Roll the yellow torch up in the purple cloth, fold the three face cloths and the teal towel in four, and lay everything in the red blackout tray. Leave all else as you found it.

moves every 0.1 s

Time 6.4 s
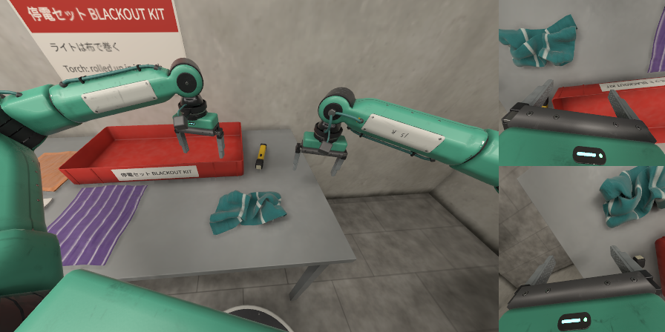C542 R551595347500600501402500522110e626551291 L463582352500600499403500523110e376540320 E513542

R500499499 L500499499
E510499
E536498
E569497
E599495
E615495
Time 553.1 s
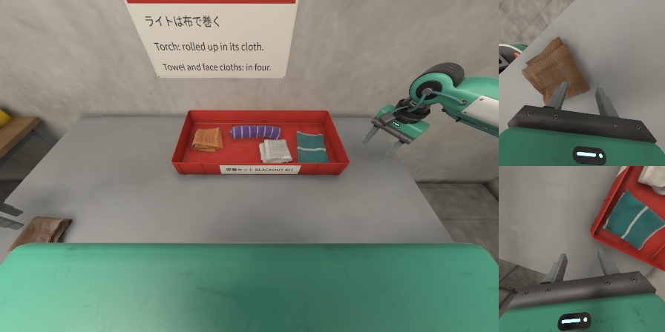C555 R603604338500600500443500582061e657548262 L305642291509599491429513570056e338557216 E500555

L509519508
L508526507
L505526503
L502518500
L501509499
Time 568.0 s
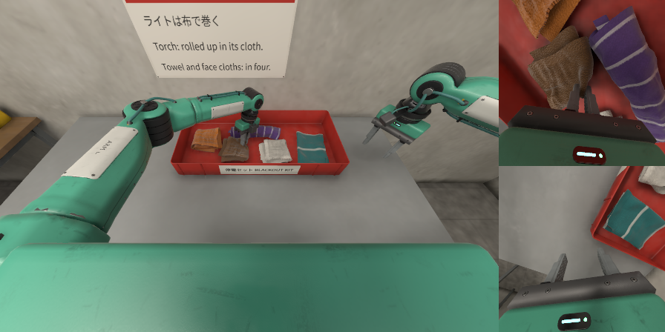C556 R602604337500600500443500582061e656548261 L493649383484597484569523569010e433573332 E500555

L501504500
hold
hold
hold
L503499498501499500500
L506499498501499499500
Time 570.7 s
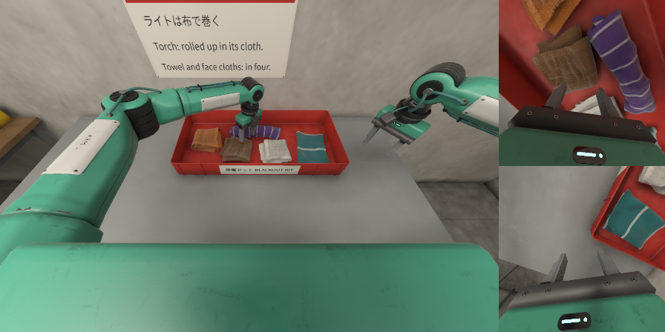C556 R602604337500600500443500582061e656548261 L496635382493600493569510572060e426567332 E500555

L489460490504495496500e472479498
L486461488503494497500e473479497
L485462487503493497500
L483462486503492498500
L481464485502490498500
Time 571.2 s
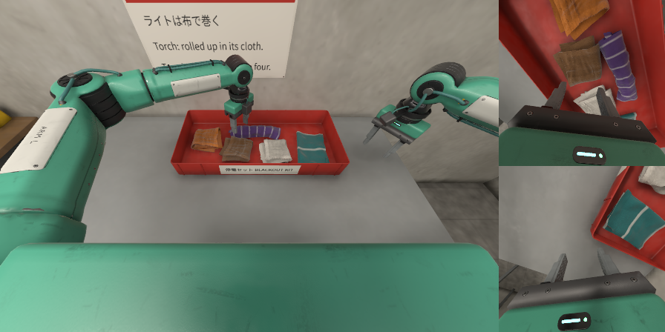C556 R602604337500600500443500582061e656548261 L490617376498600499561502579060e410556330 E500555

L478467482501488499500
L476472480501487499500
L475477480500486499500
L476482481500486499500
L481487484499489500500e483492492
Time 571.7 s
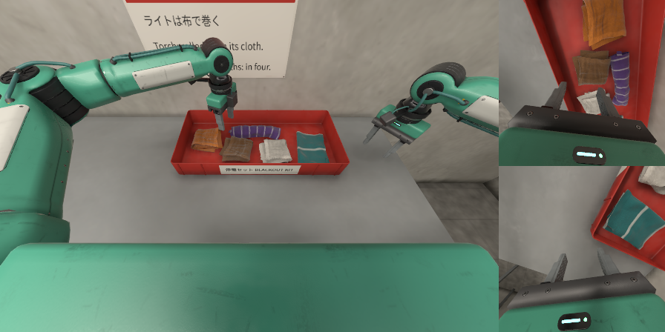C556 R602604337500600500443500582061e657548261 L477603366500600501539499592060e395550325 E500555

L487491488499493501500
L493494494500496500500
L497498497
hold
hold
hold
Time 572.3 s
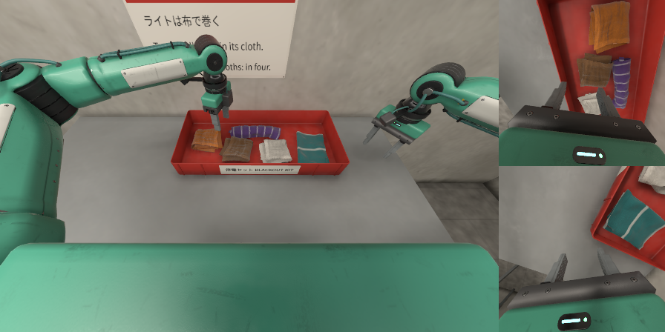C556 R602604337500600500443500582061e656548261 L475601364500600500534500594060e391548323 E500555

L489499495500497500500
L478498491500493500500
L466497488500488500500
L459497485500486500500
L456497483500485500500e464498475
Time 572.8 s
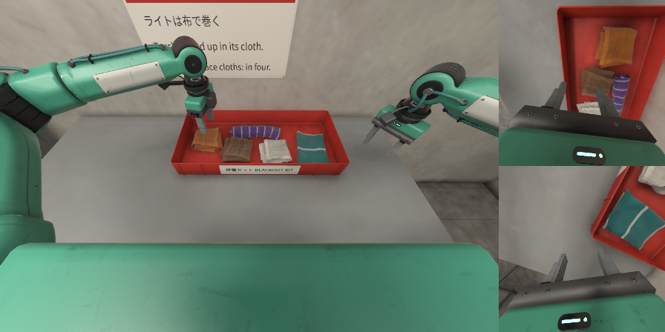C556 R602604337500600500443500582061e657548261 L460600359500600500517500599060e380548316 E500555

L456497483500484500500e465496473
L456496483500484500500
L456496483499485500500
L456497483499485500500
L456498483500485500500
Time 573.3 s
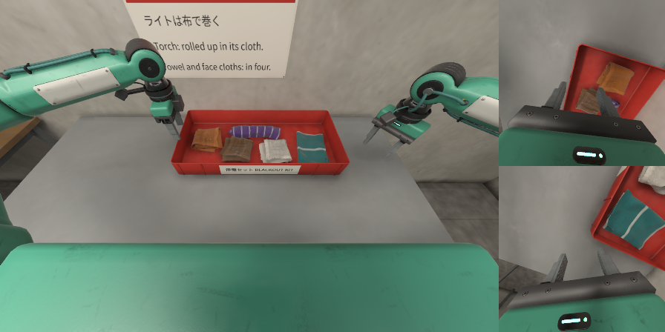C556 R602604337500600500443500582061e657548261 L437599351500600500488500599060e362548301 E500555

L456498483500485500500
L456498482500485500500
L456499482500485500500e476501463
L457500481500486500500e479500463
L457499482500486500500
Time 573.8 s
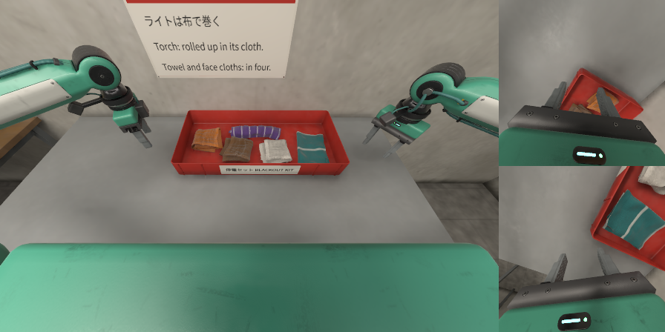C556 R603604337500600500443500582061e657548261 L417599343500600501465500594060e348549280 E500555

L457499482499486500500
L460499483500487501500
L465500484500488501500
L473499488500491500500
L480499491500494500500
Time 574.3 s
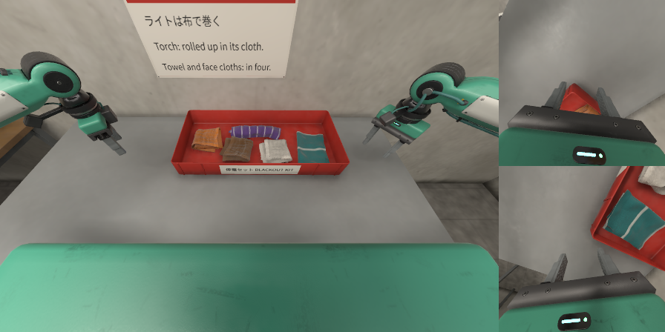C556 R603604337500600500443500582061e657548261 L398599336500600500445500583060e340551262 E500555

L490499495500497500500
hold
hold
hold
hold
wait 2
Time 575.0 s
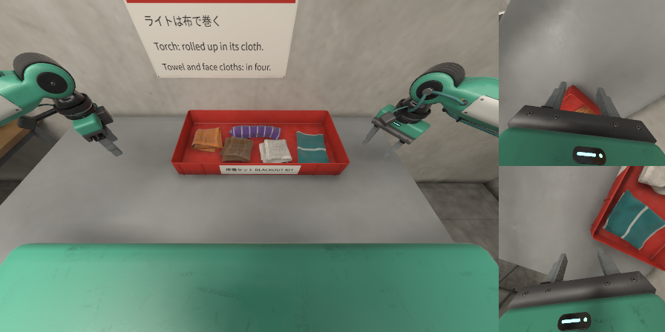C556 R603604337500600500443500582061e657548261 L395599335500600500443500582060e339552260 E500555

L501500499
hold
hold
L500499499
hold
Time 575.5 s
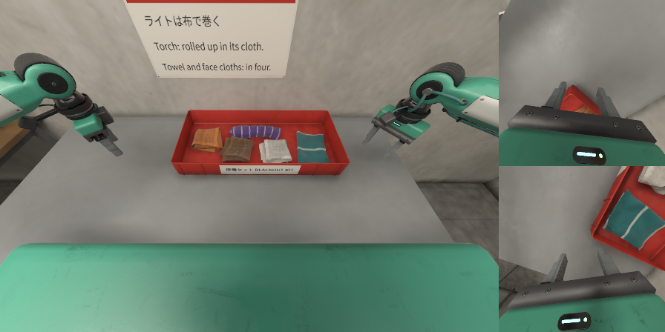C556 R603604337500600500443500582061e657548261 L395599335500600500443500582060e339552260 E500555

hold
hold
hold
hold
hold
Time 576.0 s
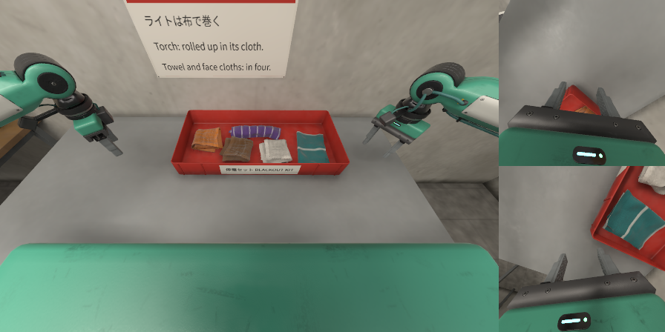C556 R603604337500600500443500582061e657548261 L395599335500600500443500582060e339552260 E500555

done
